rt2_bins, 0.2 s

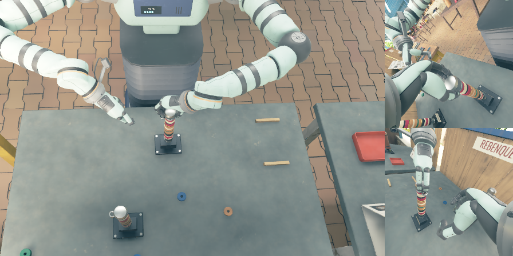R 435 -122 273, -23 41 -88, 88 48 0, 28, tips 13 11 90, 13 67 92, 5 37 63. L 434 6 259, 0 0 -100, 30 95 0, 30, tips 13 -19 104, 20 -63 105, 5 -61 105. Base. Camera 899 -55 1142, -42 13 -90, 9 99 10

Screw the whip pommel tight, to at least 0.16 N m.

0 128 128 128 128 128 128 164 128 128 128 128 128 128 128 128 128 128 129 128 128 128 126 210 130 118 122 128 133 126 128 133 125 128 128 128
